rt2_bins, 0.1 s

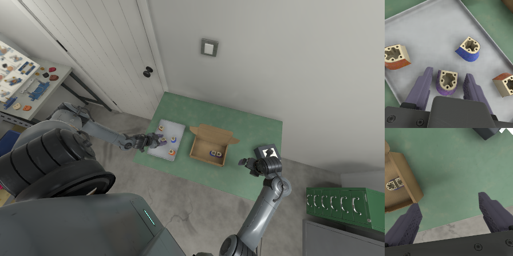R 497 -95 185, 4 8 -100, 33 -94 -7, 94. L 258 415 26, 61 -14 -78, -23 -97 0, 53. Base. Camera 199 43 986, 26 28 -92, 73 -68 0

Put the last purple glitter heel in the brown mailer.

0 128 128 128 128 128 128 0 128 128 128 128 128 128 180 128 128 128
